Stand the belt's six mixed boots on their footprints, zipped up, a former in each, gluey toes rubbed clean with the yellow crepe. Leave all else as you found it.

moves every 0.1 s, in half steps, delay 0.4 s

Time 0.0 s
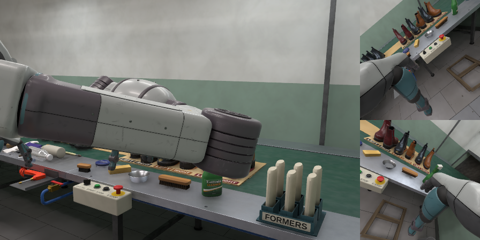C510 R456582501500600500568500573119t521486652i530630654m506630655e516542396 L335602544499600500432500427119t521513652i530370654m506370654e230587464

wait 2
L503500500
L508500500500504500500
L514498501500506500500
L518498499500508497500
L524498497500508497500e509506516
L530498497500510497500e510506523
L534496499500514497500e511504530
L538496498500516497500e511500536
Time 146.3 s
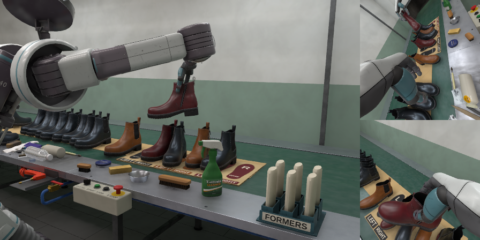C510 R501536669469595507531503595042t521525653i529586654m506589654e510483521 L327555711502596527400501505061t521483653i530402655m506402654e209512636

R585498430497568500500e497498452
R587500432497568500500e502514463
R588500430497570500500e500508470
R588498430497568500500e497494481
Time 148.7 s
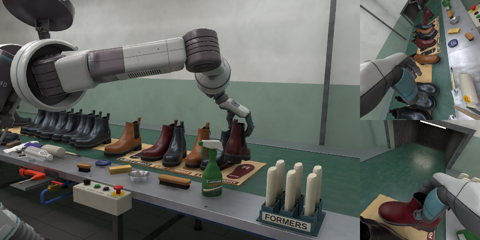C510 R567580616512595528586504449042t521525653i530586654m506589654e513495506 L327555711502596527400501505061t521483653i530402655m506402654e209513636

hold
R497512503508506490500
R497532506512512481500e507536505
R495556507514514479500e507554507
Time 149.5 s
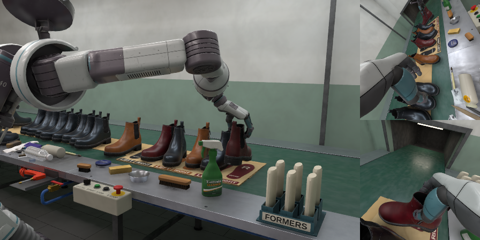C510 R567584617521592532583500445042t521525653i530586654m506589654e514501507 L326555711502596527400501505061t521483653i530402655m506402654e209512636

R497514497
R499506499
R499502499501500499500
hold
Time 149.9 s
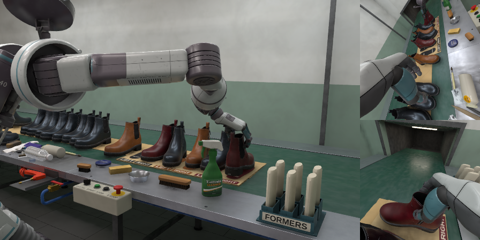C510 R568595618527590534581497442042t521525653i531586654m505589654e514507509 L327555711502596527400501505061t521483653i530402655m506402654e209512636

hold
R501498501t503525494i499485496m500490497
Rt501509499i500495499m500497499
R500496500t500499500i500501500m500501500
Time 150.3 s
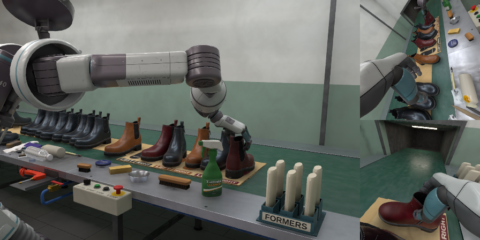C510 R568596618528590534581497442042t521525653i531586654m505589654e514507509 L326555711502596527400501505061t521483653i530402655m506402654e209512636

R499494499
R500490500i500501500m500501500
R500484500t501500500i500501500m500501500
R500464500t500498500i500503500m500503500e499480496
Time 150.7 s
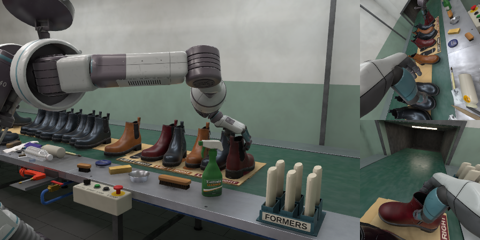C510 R568596618528590534581497442043t521524653i530587654m505590655e514507510 L326555711502596527400501505061t521483653i530402655m506402654e209512636

R500438500499500501500t500494500i500507500m500506500e498470491
R497408508497500503500t500492500i500510500m500509500e496456493
R493392525497500506500t500491500i499512500m500510500e494450511
R484420569488504514500t500493500i499510500m501508500
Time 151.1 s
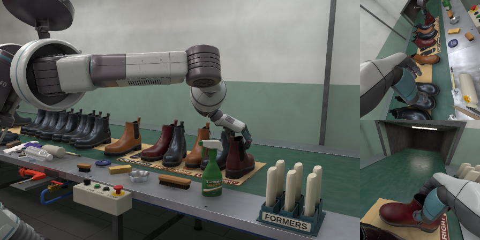C510 R568594618528590535581497442047t521523653i531588654m505591655e514506509 L326555711502596527400501505061t521483653i530402655m506402654e209513636

R478462609479506525500
R473492630476506527500e482492668
R473500622478506526500e473496660
R476498598482506519500e468502637
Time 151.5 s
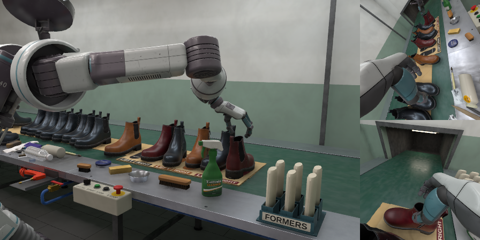C510 R567575621526591533581498441066t521514653i530600654m505602655e513497513 L326555711502596527400501505061t521483653i530402655m506402654e209512636

R481494574487504515500
R488500546491502511500
R494498532494502505500
R498502515497500503500
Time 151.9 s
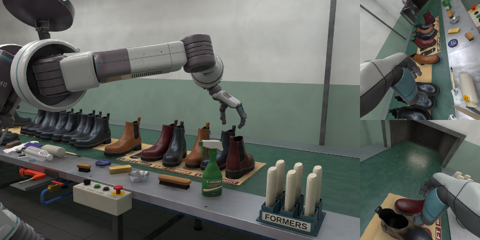C510 R561573645508598517578504438073t521511653i530604654m506605655e509496545 L327556712502596527400500505061t521483653i530402655m506402654e209513636

R498502507
R501500499
hold
hold
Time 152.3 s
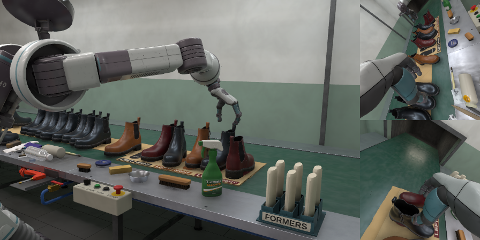C510 R558573654501599511576506436073t521511653i530604654m506605655e505498557 L326555711502596527400501505061t521483653i530402655m506402654e209513636

hold
hold
R501502501
hold
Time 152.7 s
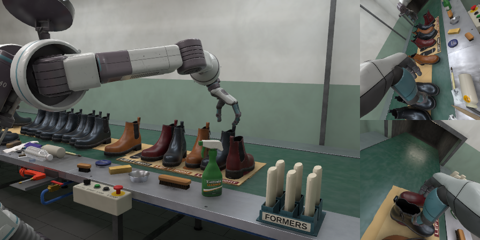C510 R558573655501599511577506436073t521511653i530604654m506605655e506498556 L326555711502596527400501505061t521483653i530402655m506402654e209513636

hold
hold
R499524499t500504500i500498500m500498500
R499552499t500508500i500494500m500495500
R499580499t500510500i500491500m500491500e501534507
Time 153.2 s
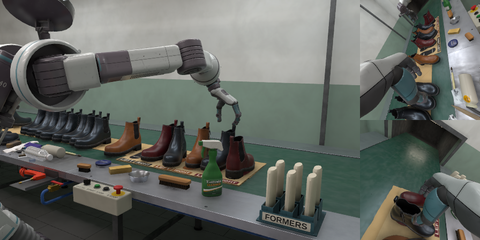C510 R558573655501599511577506436073t521511653i530604654m506605655e505498557 L326555711502596527400501505061t521483653i530402655m506402654e209513636

R497586500t500511500i500490500m500489500e499534511
R497578500t500510500i500489500m500489500
R496562498t500497500i500489500m500489500
R499542499500500500500t500498500i500501500m499500500
R499530499t501508498i500499499m500500499
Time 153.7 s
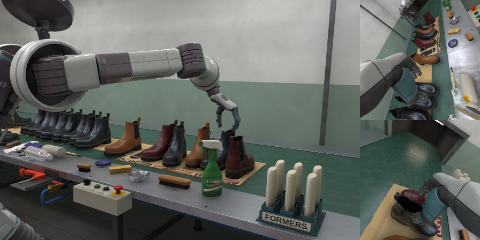C510 R558585655501599511577506436058t521519653i530597654m506598655e506504558 L326555711502596527400501505061t521483653i530402655m506402654e209513636

R499516501t502523496i500490498m500497498
Rt503536491i500478495m500488497
Ri500478495m500489497
Rt503533491i499476494m500489497
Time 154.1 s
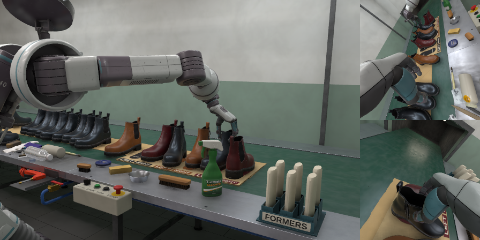C510 R557597654501599511577506436049t521520653i530590655m506589655e506510559 L326555711502596527400501505061t521483653i530402655m506402654e209513636

R501502499i499477494
hold
R501500499499500501500
R503486494488500508500
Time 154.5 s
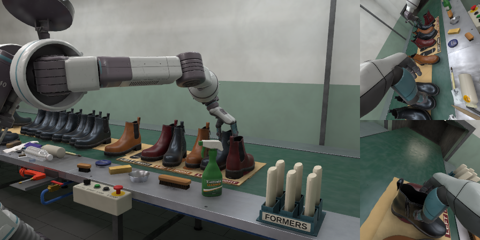C510 R557597655501599511577506436042t521525653i530589654m505587654e506510559 L326555711502596527400501505061t521483653i530402655m506402654e209513636

R505468490477500516500
R506444486463500525500
R505422485456500529500e452486590
R502394487465502524500e455470576
R499366493478500515500e470450547
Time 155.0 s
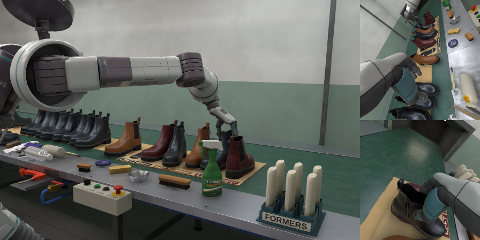C510 R557596654497600505576505436042t521526653i530590654m505587654e504510563 L327555711502596527400501505061t521483653i530402655m506402654e209513636

R499350496490500507500e481436523
R497352497494498503500e483432508
R490358504497492500500e487430498
R477370510499482501500e491426484
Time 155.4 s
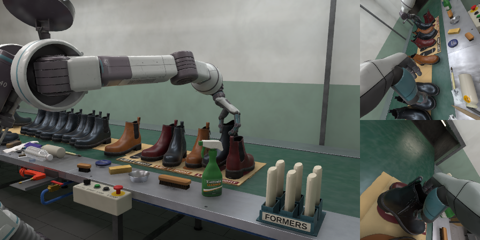C510 R557580650480596481575503434041t521526653i530590654m505586654e497504576 L327555712502596527400500505061t521483653i530402655m506402654e209513636

R451388523499464501500e497420470
R428416531499446501500e505428455
R412454537499434501500e511446452
R412478537499432501500e511458455
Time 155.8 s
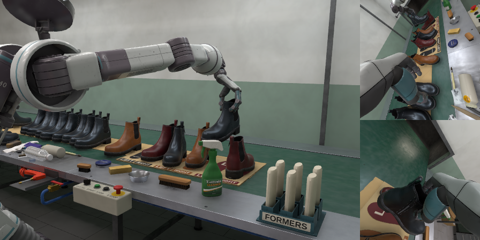C510 R556551650479595478578502437041t521526653i530590654m505586654e495490575 L327555711502596527400501505061t521483653i530402655m506402654e209513636

R412494537500432503500e510468461
R412498537498432504500e509474462
R410498538500432503500e509482468
R409496537500432503500e507484472
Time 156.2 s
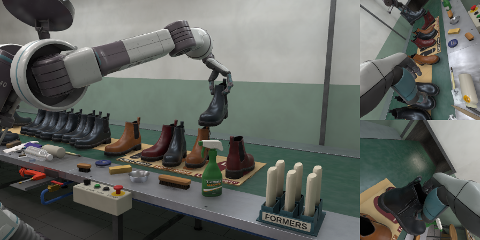C510 R542536656490595470596501472041t521526653i530590654m505586654e496477565 L326555711502596527400501505061t521483653i530402655m506402654e209513636

R408496535500432503500e507488475
R411494535500432503500e507490475
R411498535500432503500e508498479
R412498534500434503500e509504481
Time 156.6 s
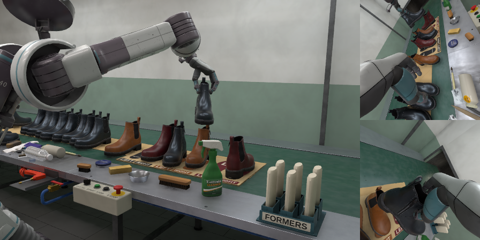C510 R525536664505595468598502520041t521526653i530590654m505586654e498473559 L327555711502596527400501505061t521483653i530402655m506402654e209513636

R412498534500434503500e509506483
R412498534500432503500e509508486
R411498533500432503500e509512489
R414500533500432503500e509516495
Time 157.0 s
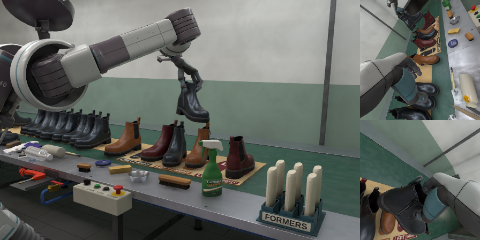C510 R507535671519594473577502564041t521526653i530590654m505586654e499471554 L326555711502596527400501505061t521483653i530402655m506402654e209513636

R414502533500432503500e508522500
R415500534500432503500e507522505
R416500533500432503500e505526512
R416500533500432503500e503530519
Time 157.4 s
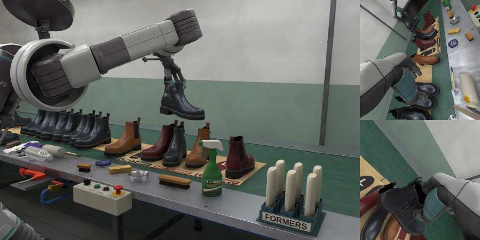C510 R489535679529594484538503592041t521526653i530590654m505586654e500473552 L326555711502596527400501505061t521483653i530402655m506402654e209513636

R416500533500432503500e500530524
R415500534500432503500
R416502536501432501500
R418510534501432501500
